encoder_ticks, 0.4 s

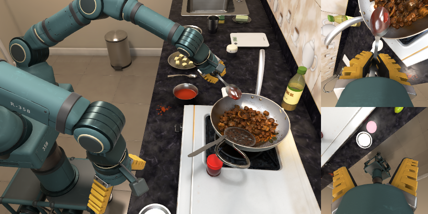R joints 5 24 -11 87 -17 66 22, 555 -367 329, 0 0 -100, -50 -87 0, 87. L joints -12 57 0 59 -55 50 -22, 790 126 276, 51 26 -82, -70 -42 -57, 5. Torso joints 165. Camera 709 -640 836, -13 72 -68, 99 12 -6
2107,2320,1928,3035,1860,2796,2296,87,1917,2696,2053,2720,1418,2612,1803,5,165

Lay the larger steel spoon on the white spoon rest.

2106,2319,1928,3035,1859,2796,2297,87,2093,2607,2134,2859,1418,2361,1605,0,165
